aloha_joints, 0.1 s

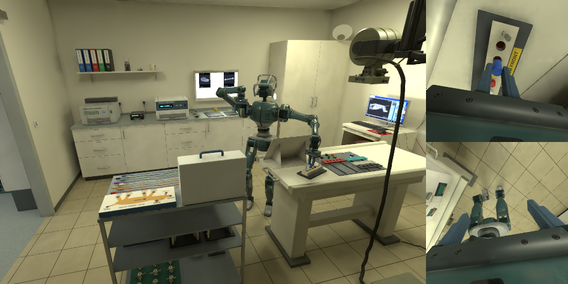R joints 143 42 -102 112 -45 98 -111, 319 -149 429, 0 0 -100, 0 -100 0, 110. L joints 91 58 -112 55 103 -74 -34, 513 530 96, -1 0 -100, -48 -88 1, 19. Torso joints 464. Base. Camera 2319 569 876, -84 -43 -34, -45 89 -1
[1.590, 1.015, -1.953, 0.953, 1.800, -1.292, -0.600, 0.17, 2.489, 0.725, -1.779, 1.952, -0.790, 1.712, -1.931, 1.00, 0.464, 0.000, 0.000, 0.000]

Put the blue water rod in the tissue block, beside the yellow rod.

[1.587, 1.014, -1.952, 0.950, 1.800, -1.290, -0.600, 0.10, 2.489, 0.725, -1.778, 1.952, -0.789, 1.712, -1.931, 1.00, 0.464, 0.000, 0.000, 0.000]
